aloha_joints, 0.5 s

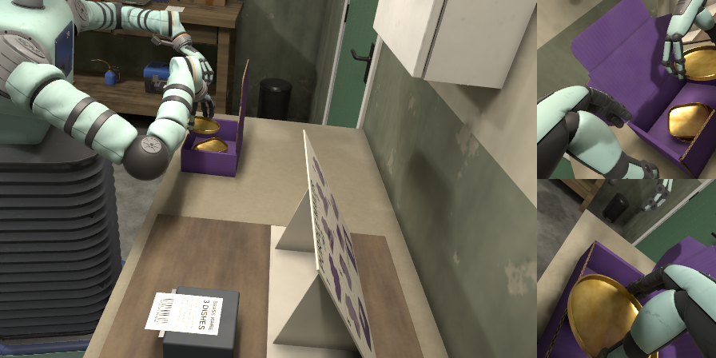R joints 61 37 -48 116 82 -88 46, 443 -4 130, 1 3 -100, 53 85 3, 78, tips 13 -10 103, 17 82 106, 4 79 105. L joints 32 77 -21 131 88 -57 44, 437 186 178, 5 -28 -96, -83 52 -20, 56, tips 13 -5 105, 17 -73 106, 3 -73 105. Torso joints 229. Base. Camera 392 -1137 657, 20 83 -53, 98 -17 10
[0.554, 1.338, -0.370, 2.287, 1.534, -1.001, 0.766, 0.69, 0.013, -0.005, 0.105, 0.017, -0.073, 0.106, 0.003, -0.073, 0.105, 1.064, 0.644, -0.835, 2.020, 1.424, -1.531, 0.801, 0.97, 0.013, -0.010, 0.103, 0.017, 0.082, 0.106, 0.004, 0.079, 0.105, 0.229, 0.000, 0.000, 0.000]

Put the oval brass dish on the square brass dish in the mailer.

[0.572, 1.328, -0.383, 2.288, 1.526, -1.017, 0.784, 0.69, 0.013, -0.005, 0.105, 0.017, -0.073, 0.106, 0.003, -0.074, 0.106, 1.056, 0.654, -0.828, 2.024, 1.429, -1.524, 0.790, 0.79, 0.013, 0.005, 0.106, 0.018, 0.074, 0.108, 0.004, 0.074, 0.105, 0.229, 0.009, 0.113, -0.179]
